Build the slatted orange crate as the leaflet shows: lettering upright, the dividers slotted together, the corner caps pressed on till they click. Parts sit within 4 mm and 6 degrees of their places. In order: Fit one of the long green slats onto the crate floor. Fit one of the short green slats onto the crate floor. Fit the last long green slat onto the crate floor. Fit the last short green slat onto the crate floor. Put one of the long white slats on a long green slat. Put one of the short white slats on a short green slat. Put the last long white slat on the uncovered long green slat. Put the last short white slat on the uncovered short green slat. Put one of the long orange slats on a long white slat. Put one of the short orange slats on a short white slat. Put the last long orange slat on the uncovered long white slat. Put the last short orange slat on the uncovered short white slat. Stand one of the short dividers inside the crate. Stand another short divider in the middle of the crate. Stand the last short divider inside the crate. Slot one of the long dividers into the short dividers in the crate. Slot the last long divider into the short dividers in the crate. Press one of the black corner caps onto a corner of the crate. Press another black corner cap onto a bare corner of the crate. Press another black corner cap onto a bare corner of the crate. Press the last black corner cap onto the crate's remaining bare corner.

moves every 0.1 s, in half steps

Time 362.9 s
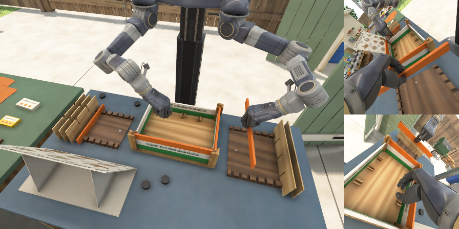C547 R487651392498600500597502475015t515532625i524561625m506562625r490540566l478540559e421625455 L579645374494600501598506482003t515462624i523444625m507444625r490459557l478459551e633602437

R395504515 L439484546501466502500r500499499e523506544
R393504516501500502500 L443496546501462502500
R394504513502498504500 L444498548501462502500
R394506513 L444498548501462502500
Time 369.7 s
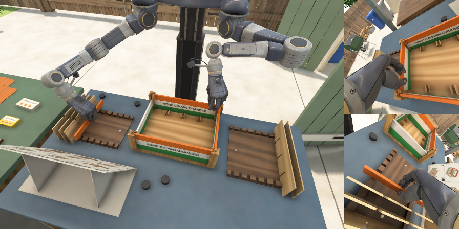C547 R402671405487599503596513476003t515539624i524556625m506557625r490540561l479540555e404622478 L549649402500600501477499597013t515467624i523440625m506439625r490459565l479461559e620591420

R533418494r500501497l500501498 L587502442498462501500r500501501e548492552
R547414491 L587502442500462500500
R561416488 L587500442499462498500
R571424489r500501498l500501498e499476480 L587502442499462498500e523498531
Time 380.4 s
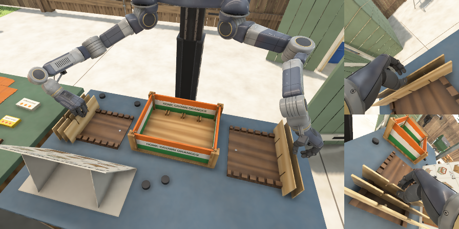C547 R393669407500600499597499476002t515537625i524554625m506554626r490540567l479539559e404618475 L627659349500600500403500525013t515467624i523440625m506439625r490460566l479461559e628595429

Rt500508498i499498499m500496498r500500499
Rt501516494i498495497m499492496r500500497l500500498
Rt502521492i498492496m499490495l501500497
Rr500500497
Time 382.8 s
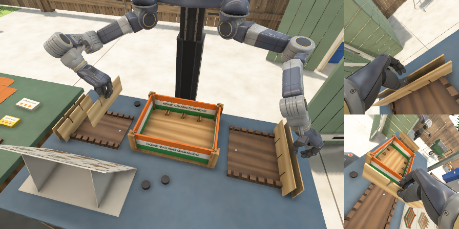C547 R435632400501600499597499476000t515539624i524553625m505553625r490542556l478542551e402611473 L627659349500600500403500525013t515467624i523440625m506439625r490460566l479461559e628595429

R604500492e517510473
R604500492497500499500e518506470
R603498493e521504464
R603498493i497491496r500501499e531512456
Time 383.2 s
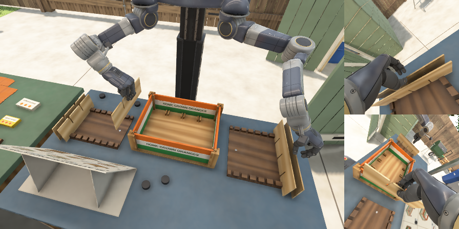C547 R459632397501600498597499476000t515539624i524553625m505553625r490542556l478542551e406613466 L627659349500600500403500525013t515467624i523440625m506439625r490460566l479461559e628595429

R604498492498500496500e536512453
R604498492e536504453
R603498493497500499500e537496451
R603500493e540496452
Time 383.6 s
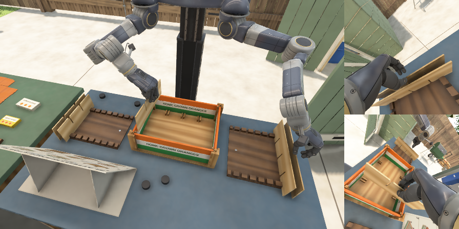C547 R479631395502600497597498476000t515539624i523554625m505552625r490543556l478542551e414614455 L627659349500600500403500525013t515467624i523440625m506439625r490460566l479461559e628595429

R603500493e544494451
R604498492e550486449
R604498492498500496500e553486451
R602498491
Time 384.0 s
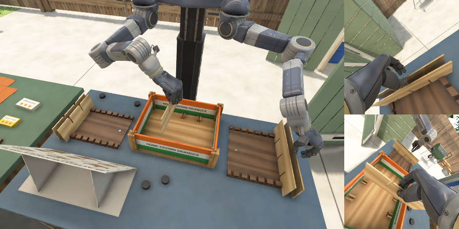C547 R503632392502600497597498477000t515539624i523554625m505552625r490543556l478542551e425611444 L627659349500600500403500525013t515467624i523440625m506439625r490460566l479461559e628595429

R600498492497500499500
R598498493497500499500t501518493
R590500495
R563512498e542494480
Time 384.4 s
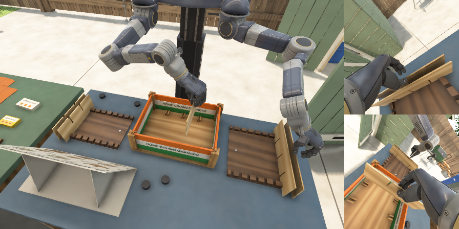C547 R527632390502600496597497477000t515539624i523553625m505552625r490543556l478542551e439609434 L627659349500600500403500525013t515467624i523440625m506439625r490460566l479461559e628595429

R532522501
R509514500
R501504502
hold
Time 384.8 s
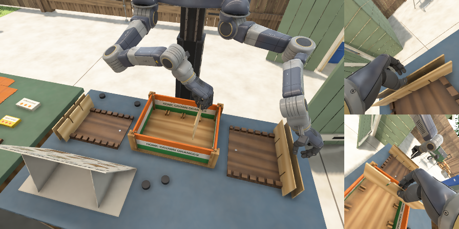C547 R532635389503600495597496477000t514539624i523553625m505552625r490543556l478542551e442609433 L627659349500600500403500525013t515467624i523440625m506439625r490460566l479461559e628595429

hold
hold
hold
R495498503
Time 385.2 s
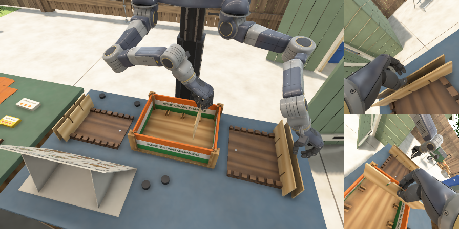C547 R532635389503600495597496477000t514539624i523553625m505552625r490543556l478542551e442609433 L627659349500600500403500525013t515467624i523440625m506439625r490460566l479461559e628595429

hold
hold
hold
R499502503499496503500
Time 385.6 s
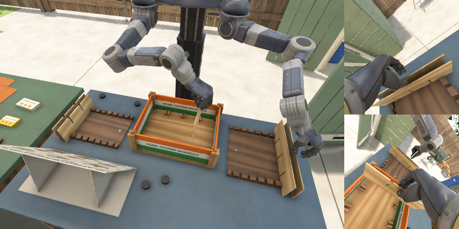C547 R532635389503600495597496477000t514539624i523553625m505552625r490543556l478542551e442609434 L627659349500600500403500525013t515467624i523440625m506439625r490460566l479461559e628595429

R499508503500492504500
R499514503500492504500
R498520501499494503500
R496522502
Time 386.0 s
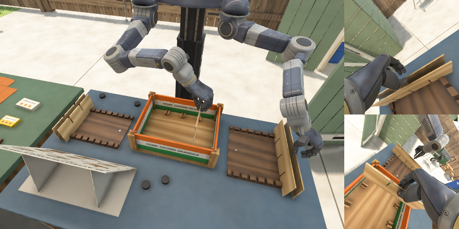C547 R532638389500600495598499482000t514539624i523553625m505552625r490543556l478542551e443610433 L627659349500600500403500525013t515467624i523440625m506439625r490460566l479461559e628595429

R497520504500498500500
R497514504
R499512503502500499500
R497514499506500499500
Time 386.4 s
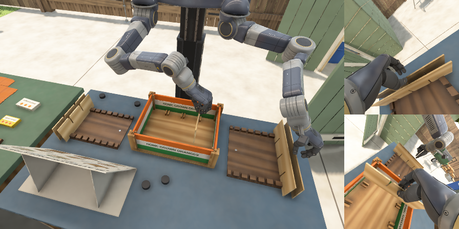C547 R532642389500600496599499483000t514539624i523553625m505552625r490543556l478542551e443612434 L627659349500600500403500525013t515467624i523440625m506439625r490460566l479461559e628595429

R498518496506500499500
R499526498
R499536503
R497542504e499518507
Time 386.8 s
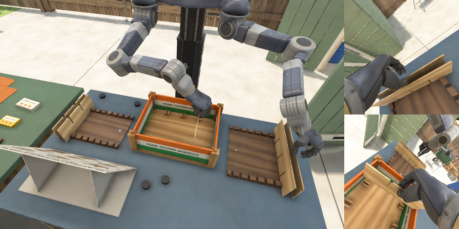C547 R532648388501600499599499483000t514539624i523553625m505552625r490543556l478542551e444615435 L627659349500600500403500525013t515467624i523440625m506439625r490460566l479461559e628595429

R497546504e499518507
R499548503e502522508
R498546501e505522509
R498536501e504518507
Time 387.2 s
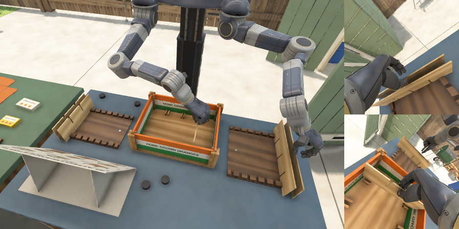C547 R531659388501600499599499483000t514539624i523553625m505552625r490543556l478542551e444620437 L627659349500600500403500525013t515467624i523440625m506439625r490460566l479461559e628595429

R499526503e503512505
R499522503
R497520504
R497520504
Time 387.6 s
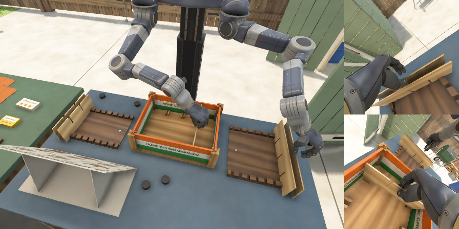C547 R531665388500600499599499483000t514539624i523553625m505552625r490543556l478542551e444622438 L627659349500600500403500525013t515467624i523440625m506439625r490460566l479461559e628595429

R499518503
R499510503
R499502503
hold
hold
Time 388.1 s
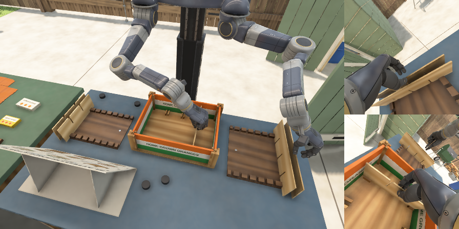C547 R532667388501600499599499483000t514539624i523554625m505553625r490543556l478542551e445624439 L627659349500600500403500525013t515467624i523440625m506439625r490460566l479461559e628595429

Rt500509497i500495498m500495498
Rt501500500i500499500m500499500
Rt500498500i500502500m500501500
Rt500498500i500503500m500503500
Rt500497500i500504500m500504500
R498498501t500494500i500506500m500508500r500499502l500499501
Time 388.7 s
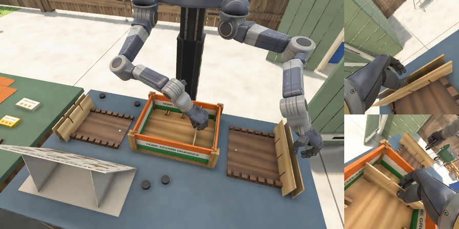C547 R531668389500600499599499483005t515536624i523556625m505555625r490543556l478542551e445624439 L627659349500600500403500525013t515467624i523440625m506439625r490460566l479461559e628595429

Rt500495500i500505500r500498506l501497503
Ri500504500m501505500r500499504l500499504
Rr500499503l500499503
Rm501501500r500499505l501499506
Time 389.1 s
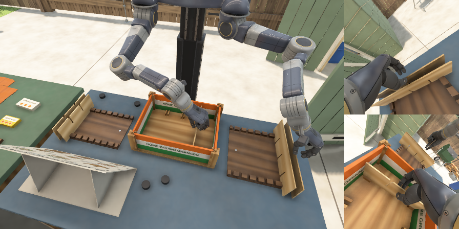C547 R531667388501600499599499483015t514531624i523561625m505562625r490541560l478540554e445624439 L627659349500600500403500525013t515467624i523440625m506439625r490460566l479461559e628595429

Ri501501500r500499505
hold
Rr500500502
hold
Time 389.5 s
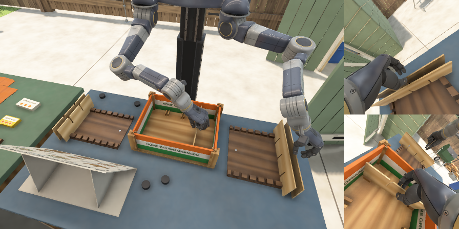C547 R531667388501600499599499483016t515531624i524562625m506562625r490540565l479539559e445624439 L627659349500600500403500525013t515467624i523440625m506439625r490460566l479461559e628595429

R499480503
R499448503
R493422504502500499500t501502500m500499500
R480412506503500501500t501508498i499498499m500496498r500500499l500501499e485456485
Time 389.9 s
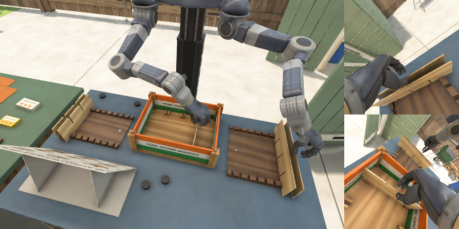C547 R531658388501600499599499483016t515531624i524563625m506562625r490540566l479539559e444620437 L627659349500600500403500525013t515467624i523440625m506439625r490460566l479461559e628595429

R457428509t501502499i499500500m500499499r500501500l500501500e469464496
R424464511500502500500t501508498i499497500m500496499r500500498l500501499e447492519
R403492513t501512496i499494499m500494498r500500497l500500497e436512537
R397500514t501515495i499492498m500493498r500500497e437516543
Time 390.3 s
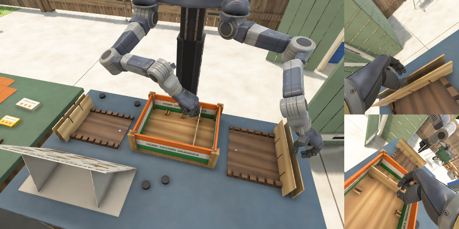C547 R519648390500600499598499482007t516538623i523561625m506559624r490540565l479540559e433617441 L627659349500600500403500525013t515467624i523440625m506439625r490460566l479461559e628595429

R397502514500502500500t499493503i501501501m500503502r500500502l500499502e440514545
R399502515r500500502l500500502e446512547
R399504515t499488504r500500502e451512549
R398502513r500500501l501500501e456510549
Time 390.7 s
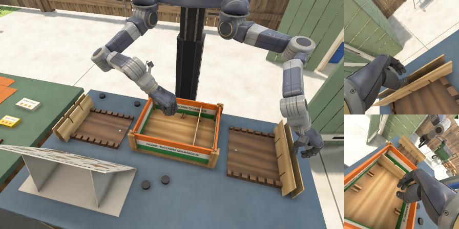C547 R494649393501600499598499481010t515535624i524560625m506560625r490540565l478539559e420620452 L627659349500600500403500525013t515467624i523440625m506439625r490460566l479461559e628595429

R397502514501502502500e460508548
R397502514e463504549
R399502515e466502547
R399502515e471502543
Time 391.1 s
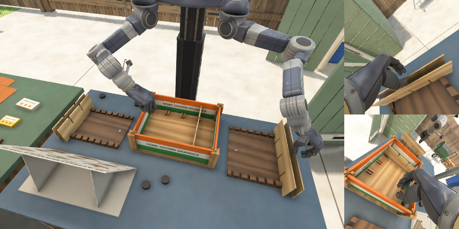C547 R472649396500600499598499480012t515533625i524560625m506561626r490540566l479539560e412622464 L627659349500600500403500525013t515467624i523440625m506439625r490460566l479461559e628595429

R398504513500502500500e474500541
R397502514e475496538
R398502513e479492534
R398502513501502502500e483490527
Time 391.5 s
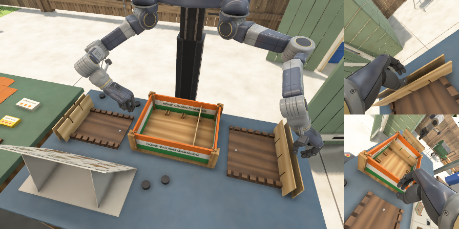C547 R449650399501600499598499479012t515533625i524560625m506561626r490540566l479539560e406622473 L627659349500600500403500525013t515467624i523440625m506439625r490460566l479461559e628595429

R398502513e484488525
R399502515e484486520 L499500503
R399502515e486484516
R398502513500502500500e487480509
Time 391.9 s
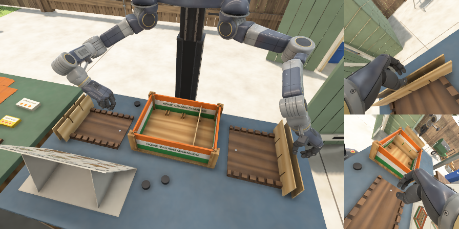C547 R430651402500600500598499478012t515533625i524560625m506561626r490540566l479539560e403619479 L627659349500600500403500525013t515467624i523440625m506439625r490460566l479461559e628595429

R400502512e488476504
R401502514e492476498
R401504514e493472490
R401506514501502502500e493468483
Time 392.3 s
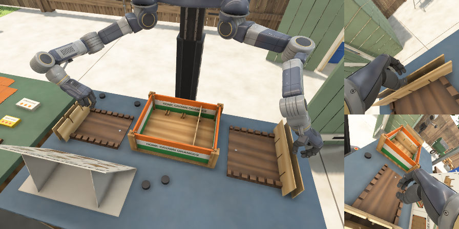C547 R404652405501600499597499477012t515533625i524560625m506561626r490540566l479539560e400614479 L627659349500600500403500525013t515467624i523440625m506439625r490460566l479461559e628595429

R412512513e498470479
R430520513e501476477
R445528511
R458532511
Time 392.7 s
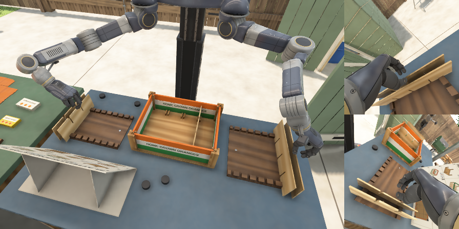C547 R388656408501600500597499476012t515533625i524560625m506561626r490540566l479539560e400609475 L626659349500600500403500525013t515467624i523440625m506439625r490460566l479461559e628595429

R472526508
R488512504
hold
hold
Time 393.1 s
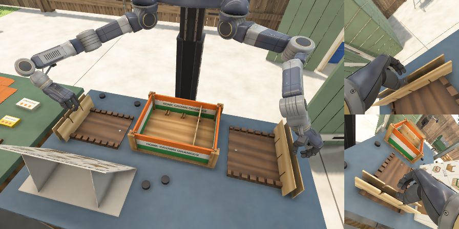C547 R384660409501600500597499476012t515533625i524560625m506561626r490540566l479539560e401608473 L626659349500600500403500525013t515467624i523440625m506439625r490460566l479461559e628595429

hold
hold
hold
R504500503
hold
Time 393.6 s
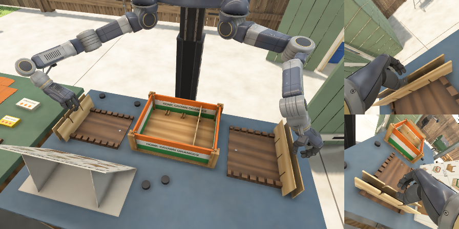C547 R384660409500600500597500476012t515533625i524560625m506561626r490540566l479539560e401608473 L626659349500600500403500525013t515467624i523440625m506439625r490460566l479461559e628595429

R501498502
hold
hold
R504510503
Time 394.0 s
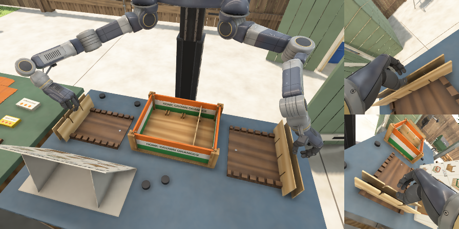C547 R384660409500600500597500476012t515533625i524560625m506561626r490540566l479539560e401608473 L627659349500600500403500525013t515467624i523440625m506439625r490460566l479461559e628595429

R504522503
R502526504
R502526504
R502524504
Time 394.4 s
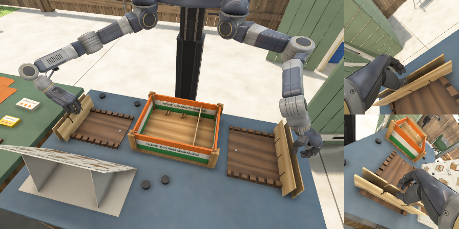C547 R385666409500600500597500476012t515533625i524560625m506561626r490540566l479539560e402611472 L627659349500600500403500525013t515467624i523440625m506439625r490460566l479461559e628595429

R501520502
R501512502
hold
hold
Rt500505500i500495500m500495500
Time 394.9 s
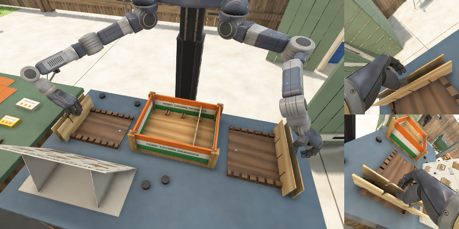C547 R385668409500600500597500476012t515533625i524560625m506561626r490540566l479539560e403612472 L627659349500600500403500525013t515467624i523440625m506439625r490460566l479461559e628595429

Rt500506500
R501500502t500506500i500494500m500494500
Rt500505500i500494500m500494500
Rt500501500i500497500m500499500
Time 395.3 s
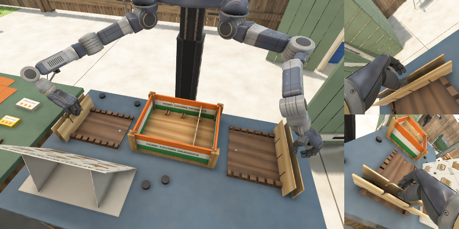C547 R385668409500600500597500476002t515538625i524555626m506555626r490540566l479539560e403612472 L627659349500600500403500525013t515467624i523440625m506439625r490460566l479461559e628595429

Rt501509497i499496498m500497498r500500499l500500499
Rt502517493i498494496m499494495r500500497l500500497
Rt502521491i497491496m499491495
Rt502519492r500500497
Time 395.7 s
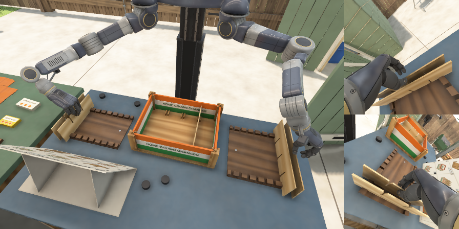C547 R384668409500600500597500476000t515541624i524555625m506555625r490540563l479539557e403612472 L627659349500600500403500525013t515467624i523440625m506439625r490460566l479461559e628595429

Ri498490496m500490495r500500497l501501497
R502496504i498489496
R502484504r500500497
R501468502i498490496r500500497l500500498
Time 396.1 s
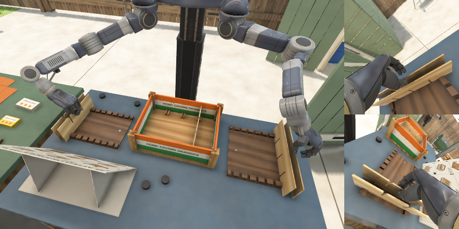C547 R385667409500600500597500476000t515540624i523554626m507554625r490540560l479540554e402612472 L627659349500600500403500525013t515467624i523440625m506439625r490460566l479461559e628595429

R501448502
R504434503r500501498l500500498
R518422500e488474511
R536416495e489476513
